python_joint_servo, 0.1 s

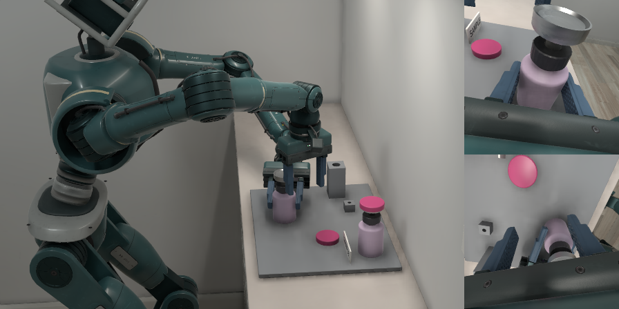R joints 120 30 -126 95 -64 70 116, 486 -155 126, 0 0 -100, -90 -44 0, 68. L joints 78 23 -109 84 1 32 -111, 441 -108 56, -13 -96 -26, -99 13 0, 53. Torso joints 344. Base. Camera 362 -1681 928, -2 90 -43, 100 0 -4
right.servo_j([2.092, 0.521, -2.193, 1.651, -1.125, 1.226, 2.029])
right.gripper.move(0.068)
left.servo_j([1.367, 0.396, -1.894, 1.472, 0.010, 0.550, -1.931])
left.gripper.move(0.053)
torso.move(0.344)
base.move(0.000, 0.000, 0.000)

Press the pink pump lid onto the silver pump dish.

right.servo_j([1.993, 0.550, -2.204, 1.553, -1.181, 1.201, 1.882])
left.servo_j([1.366, 0.395, -1.895, 1.471, 0.010, 0.551, -1.931])
left.gripper.move(0.044)
